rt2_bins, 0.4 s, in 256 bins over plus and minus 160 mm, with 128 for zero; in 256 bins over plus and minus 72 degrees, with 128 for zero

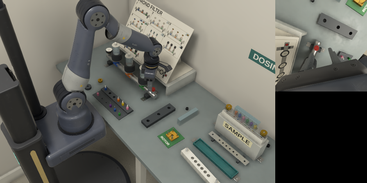R 443 -66 910, 0 -1 -100, -76 -65 1, 50. Base. Camera -233 -850 1892, 43 57 -70, 79 -61 -1

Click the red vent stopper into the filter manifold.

0 63 115 170 128 128 128 138 128 128 128
